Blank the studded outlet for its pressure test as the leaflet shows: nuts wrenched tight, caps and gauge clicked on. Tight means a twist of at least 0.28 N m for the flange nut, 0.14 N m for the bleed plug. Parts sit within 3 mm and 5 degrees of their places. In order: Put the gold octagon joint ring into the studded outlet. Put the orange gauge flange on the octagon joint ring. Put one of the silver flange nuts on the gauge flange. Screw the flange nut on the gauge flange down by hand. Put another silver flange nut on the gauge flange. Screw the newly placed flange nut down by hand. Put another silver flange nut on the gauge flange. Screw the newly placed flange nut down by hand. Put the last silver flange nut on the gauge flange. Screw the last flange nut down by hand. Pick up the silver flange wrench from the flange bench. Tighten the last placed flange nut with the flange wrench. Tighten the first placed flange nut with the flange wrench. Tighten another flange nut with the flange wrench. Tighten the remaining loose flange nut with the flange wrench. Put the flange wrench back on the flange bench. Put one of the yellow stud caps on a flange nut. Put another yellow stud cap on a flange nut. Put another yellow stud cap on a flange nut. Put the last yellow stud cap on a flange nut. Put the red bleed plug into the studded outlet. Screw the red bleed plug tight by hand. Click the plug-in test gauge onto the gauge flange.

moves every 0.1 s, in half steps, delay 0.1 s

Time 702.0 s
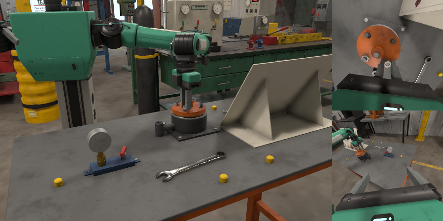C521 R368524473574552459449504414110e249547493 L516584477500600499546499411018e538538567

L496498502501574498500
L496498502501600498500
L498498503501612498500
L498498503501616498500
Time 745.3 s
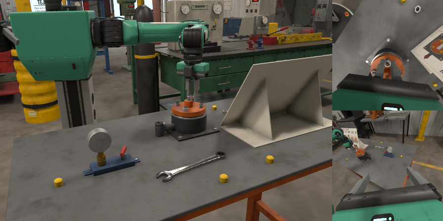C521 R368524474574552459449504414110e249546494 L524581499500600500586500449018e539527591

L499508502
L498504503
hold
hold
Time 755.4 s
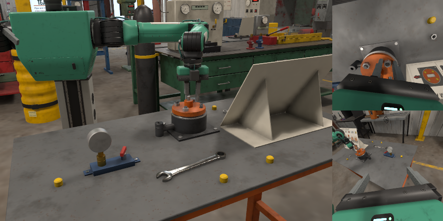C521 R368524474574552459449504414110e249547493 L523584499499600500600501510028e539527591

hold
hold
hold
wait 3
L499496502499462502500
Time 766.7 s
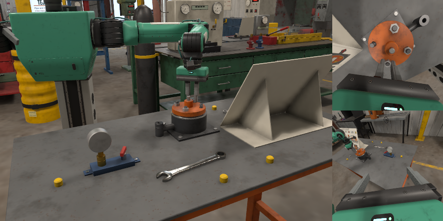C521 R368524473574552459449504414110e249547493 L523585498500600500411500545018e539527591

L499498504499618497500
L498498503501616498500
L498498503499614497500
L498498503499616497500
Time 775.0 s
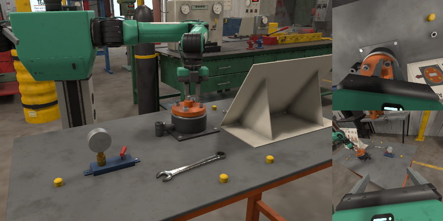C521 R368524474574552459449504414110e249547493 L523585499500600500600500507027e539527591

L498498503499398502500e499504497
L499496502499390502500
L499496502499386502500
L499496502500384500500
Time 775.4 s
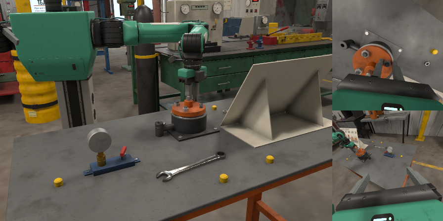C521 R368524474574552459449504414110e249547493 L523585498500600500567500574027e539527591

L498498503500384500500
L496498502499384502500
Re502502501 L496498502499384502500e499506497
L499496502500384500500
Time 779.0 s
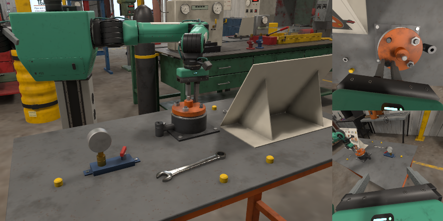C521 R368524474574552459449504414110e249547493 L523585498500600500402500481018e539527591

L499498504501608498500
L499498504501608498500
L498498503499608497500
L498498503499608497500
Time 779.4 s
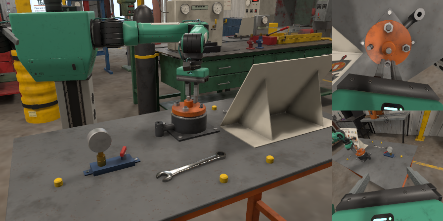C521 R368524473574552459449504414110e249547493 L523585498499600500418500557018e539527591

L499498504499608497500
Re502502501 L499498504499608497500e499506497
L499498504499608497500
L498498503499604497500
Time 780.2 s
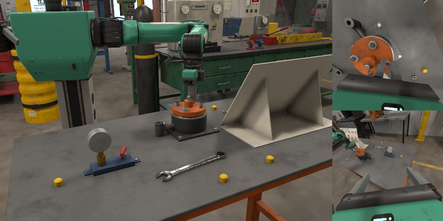C521 R368524474574552459449504414110e249547493 L523585498500600500536500593018e539527591

hold
L499498504500506500500
L499498504500512500500
L498498503500516500500
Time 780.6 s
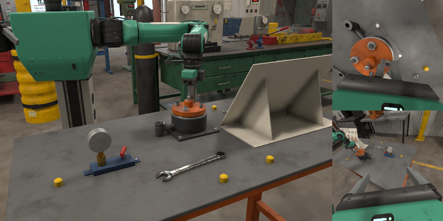C521 R368524473574552459449504414110e249547493 L523585498500600500541500591018e539527591

L498498503500518500500
L498498503500518500500
L498498503501518498500
L498498503501518498500
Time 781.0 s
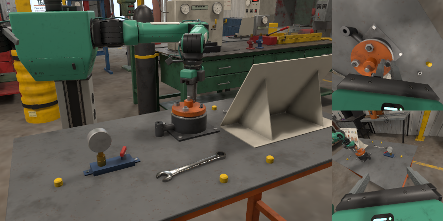C521 R368524474574552459449504414110e249547493 L523585498499600500552500585018e539527591

L498498503500518500500
L498498503500518500500
L498498503500520500500
L498498503500520500500
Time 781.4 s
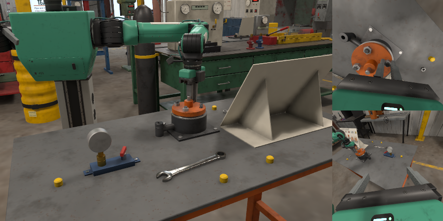C521 R368524474574552459449504414110e249547493 L523585498500600500563500577018e539527591

L498498503500518500500
L498498503500512500500
L498498503500508500500
L499498502500498500500
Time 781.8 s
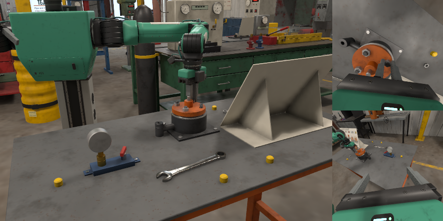C521 R368524474574552459449504414110e249547493 L523585498500600500571500570018e539527591

hold
hold
hold
hold
L498498503500498500511
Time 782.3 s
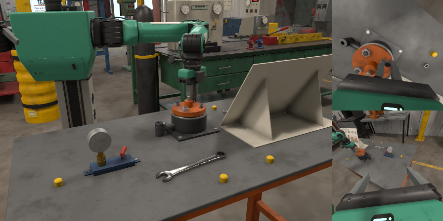C521 R368524474574552459449504414110e249547493 L523585498500600500571500571018e539527591

hold
hold
hold
L497490501
L497470501
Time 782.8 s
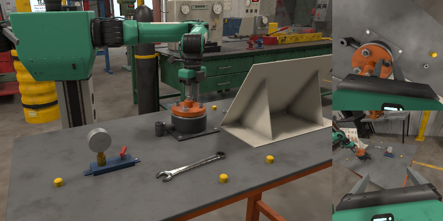C521 R368524474574552459449504414110e249547493 L523586499499600500570500571029e539527591

L501452503500496500500
L504450508500484500500
L513462513500466500500
L524486521500442500500
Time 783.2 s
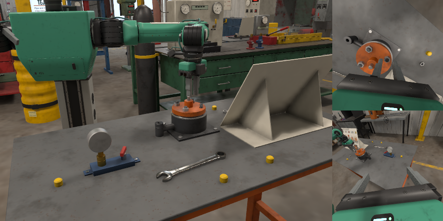C521 R368524474574552459449504414110e249547493 L524578499499600500567500575029e539527591

L533508527500422500500
L536516529500414500500e493510529
L535518531500412500507
L535516531500412500500
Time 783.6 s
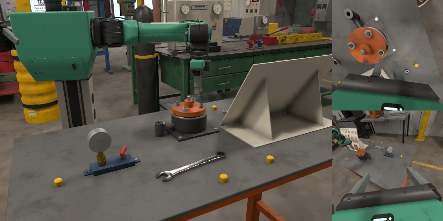C521 R368524474574552459449504414110e249547493 L531578504500600500520500598029e538528597

L535516531500412500500
L536516529500412500500
L536516529500412500500e492510526
L536516529500412500500
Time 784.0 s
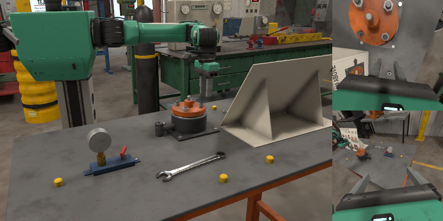C521 R368524474574552459449504414110e249547493 L539582510500600500456500590036e536528603

L536516529498412499500
L535516531500414500500
L535516531500412500500e493504522
L535516531500412500500e493510517
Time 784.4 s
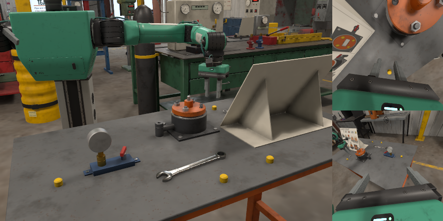C521 R368524474574552459449504414110e249547493 L547586516500600500410500545036e534530608

L536516529500412500500e493510517
L536516529500412500500
L534516528500414500500
L530514527500422500500e495502511
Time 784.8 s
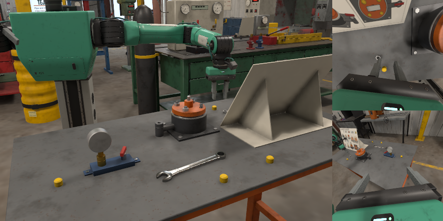C521 R368524474574552459449504414110e249547493 L555590522499600500402499480036e533531612

L527512525498432499500e495506511
L519508518498448499500e496502509
L513504513500466500500e500500500
L506500506e500502500
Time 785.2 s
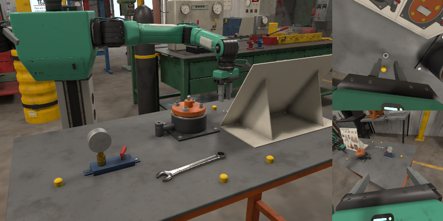C521 R368525474574552459449504414110e249547493 L561593526500600499424499435036e532532615

L501498503501496498500
hold
hold
L497522501
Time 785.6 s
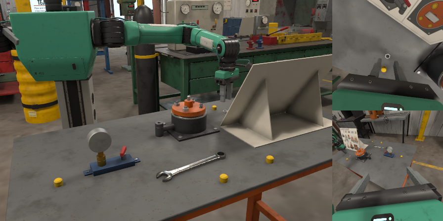C521 R368524474574552459449504414110e249547493 L562594527500600500429500430036e532532615

L499544502
L499548502
L499540502
L497534501
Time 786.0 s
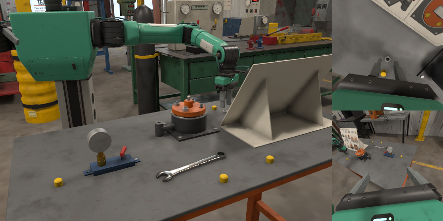C521 R368524474574552459449504414110e249547493 L562601527500600500429500430036e532531614

L497528501e503502492
L499514502e502508494
Le500502500
hold
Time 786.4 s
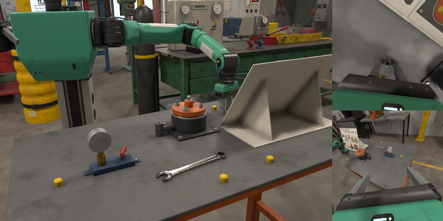C521 R368524474574552459449504414110e249547493 L562607527500600500429500430036e533531613

hold
hold
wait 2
L498496499
hold
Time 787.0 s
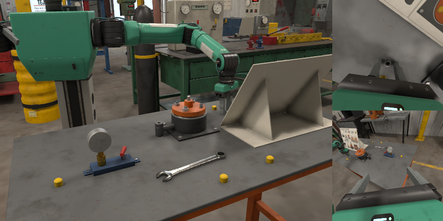C521 R368524474574552459449504414110e249547493 L562607527500600500429500430036e533531613

hold
hold
L498498503500502500477
hold
hold
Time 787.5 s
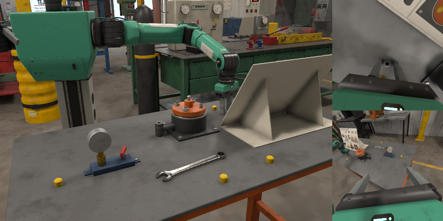C521 R368524474574552459449504414110e249547493 L562607527500600500428500430032e533531613

hold
L497486501
L497466501
L492444494500494500500
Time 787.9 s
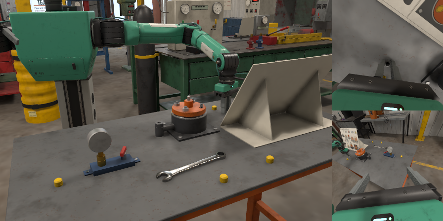C521 R368524474574552459449504414110e249547493 L562607527500600500428500431018e533531613

L486430486499484502500e502504494
L479416474499474502500e506506484
L471400464500466500500e511498473
L462402455500456500500e513494466
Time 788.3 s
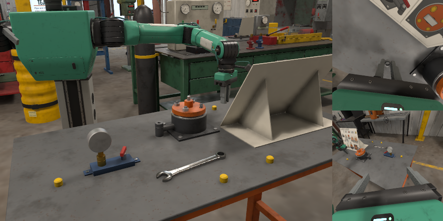C521 R368524474574552459449504414110e249547494 L560593523499600499436499423018e533532613

L457416449500444500500e516494455
L456442447501432503500e516494451
L460464449501420503500
L461480450501410503500
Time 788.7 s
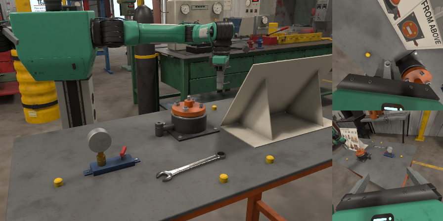C521 R368524474574552459449504414110e249547493 L552575513500600499471499404018e536531604

L459490450500410500500
L457494449500410500500
L457496449499410502500
L454498443499412502500
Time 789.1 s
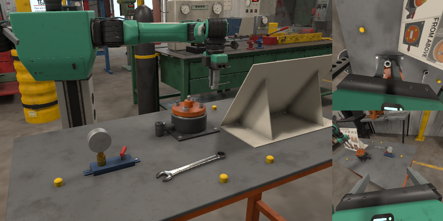C521 R368524474574552459449504414110e249547493 L544573503500600500528500404018e538527594

L448498434499418502500
L450496438499434502500
L459496450500452500500
L474496471500470500500
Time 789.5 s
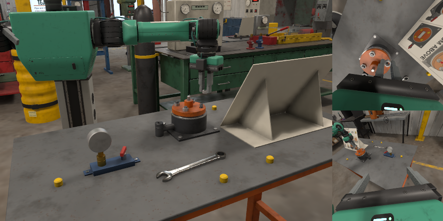C521 R368525473574552459449504414110e249547493 L533573488499600500582500442018e540525582

hold
hold
L498498503
L497498501500500500500
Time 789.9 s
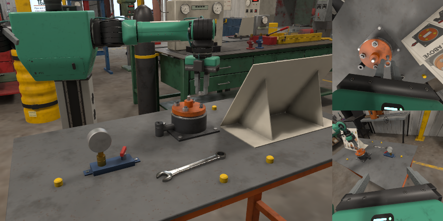C521 R368524474574552459449504414110e249547493 L530573484500600500589500454018e540524577

L497508501
L498522499
L500532500
L499530502
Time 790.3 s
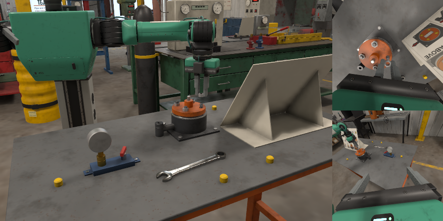C521 R368524474574552459449504414110e249547493 L530575484499600500589500454018e540524577

L498524503
L496516502
L497512501
L497510501
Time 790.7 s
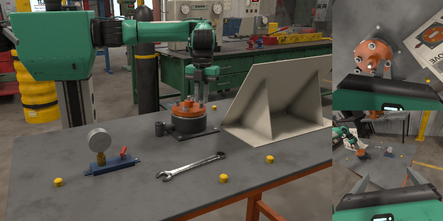C521 R368524474574552459449504414110e249547493 L530581484499600500589500454018e540525577

L499506502
hold
hold
L498500503500538500500
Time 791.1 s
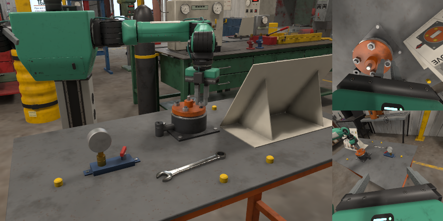C521 R368524474574552459449504414110e249547493 L530583484499600500589500454018e540525577

L498500503500578500500
L499500502500602500500
L496500502498612499500
L496500502499616497500
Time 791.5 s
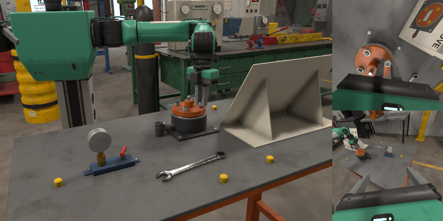C521 R368524474574552459449504414110e249547493 L530583484499600500558501419018e540525577

L496500502499618497500
L496500502500618500500
L496500502500618500500
L496500502499618497500
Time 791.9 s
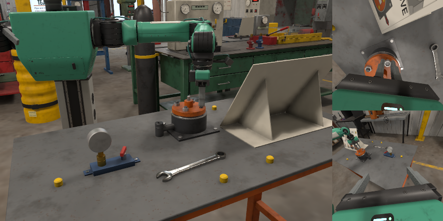C521 R368524474574552459449504414110e249547493 L530583484499600500477500403018e540525577

L496500502499618497500
L495500504500616500500
L495500504500616500500
L495500504501618498500
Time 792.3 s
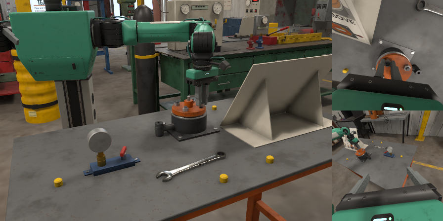C521 R368524474574552459449504414110e249547493 L530583483500600500416500445018e540525576

L497500505501620498500
L497500505501618498500
L497500505501616498500
L497500505500616500500
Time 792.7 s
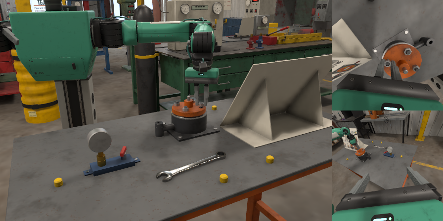C521 R368524474574552459449504414110e249547493 L530583483500600500408500538018e540525576

L497500505500618500500
L497500505499618497500
L497500505499618497500
L498500503501618498500
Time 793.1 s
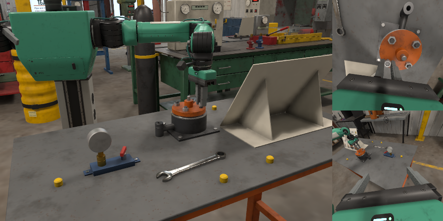C521 R368524474574552459449504414110e249547493 L530583484500600500469500595018e540525577

L498500503501618498500
L498500503501618498500
L499500504501616498500
L499500504500616500500
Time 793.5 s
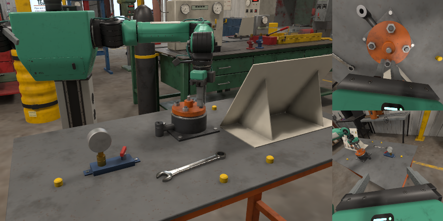C521 R368524474574552459449504414110e249547493 L530583484500600500552500585018e540525577

L498498503501612498500
L498498503499588497500
L498498503500558500510
L498498503500530500509
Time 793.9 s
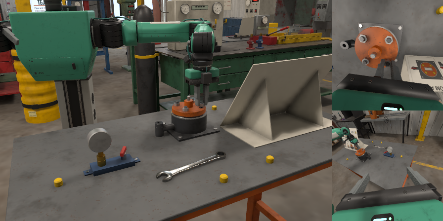C521 R368524474574552459449504414110e249547493 L530583484500600499597501524018e540525577

hold
L499498502
hold
hold
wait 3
